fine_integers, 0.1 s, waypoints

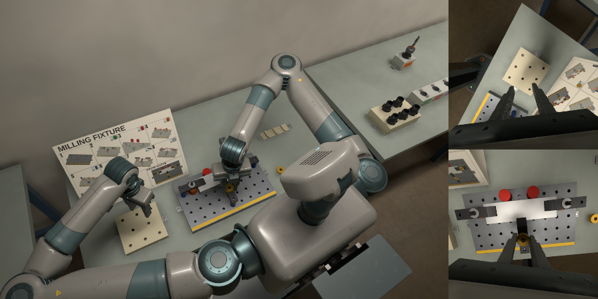R 348 28 100, 0 0 -100, -33 -94 0, 33. L 406 350 158, 0 0 -100, 82 58 0, 48. Base. Camera -58 341 1136, 45 -31 -83, -51 -86 4
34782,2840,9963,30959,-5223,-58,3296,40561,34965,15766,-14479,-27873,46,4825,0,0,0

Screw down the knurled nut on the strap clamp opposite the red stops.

34823,2824,9973,29379,-11057,-79,19,40558,35010,15752,-14488,-27877,-2,4825,-4,-14,-2
